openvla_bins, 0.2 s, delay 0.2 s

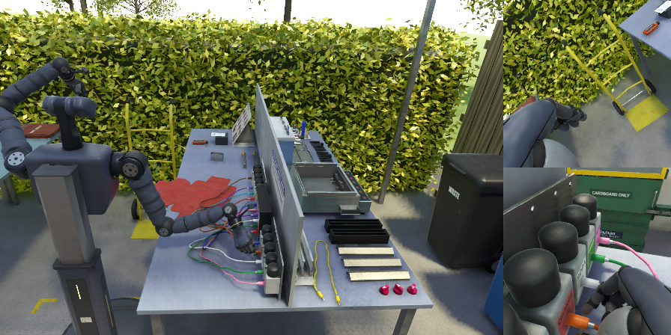R 20 381 1493, 55 74 39, 2 46 -89, 7, tips 10 33 123, 15 67 126, 7 45 63, -11 42 56, -22 41 51. L -892 -353 1716, -4 89 45, 6 45 -89, 96, tips 15 12 123, 21 -106 124, 4 -106 125, -13 -107 122, -28 -104 102. Base. Camera 1081, 4 -89 -45

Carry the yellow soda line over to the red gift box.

127 127 127 128 128 128 30 127 129 128 128 127 128 129 128 126 128 129 129 127 129 128 128 128 128 128 128 128 255 128 128 128 128 128 128 128 128 128 128 128 128 128 128 128 128 128 128
